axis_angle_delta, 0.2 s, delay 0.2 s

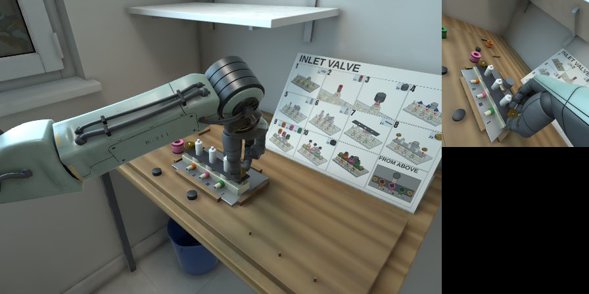R 315 -440 92, 1 -2 -100, 92 -39 2, 19, tips 20 37 148, 31 75 150, 8 75 150, -13 48 80. Base. Camera -176 -351 448, 85 -8 -52, -11 -99 -2

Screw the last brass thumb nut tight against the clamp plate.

position: 0.0 0.0 0.0; rotation: 0.10 -0.13 0.99 3.9; gripper: 0.4; thumb: 0.0 0.6 -0.1; index: 0.0 -0.1 0.0; middle: 0.0 -0.3 -0.1; ring: 0.0 0.0 -0.2
base: 0.0 0.0 0.0
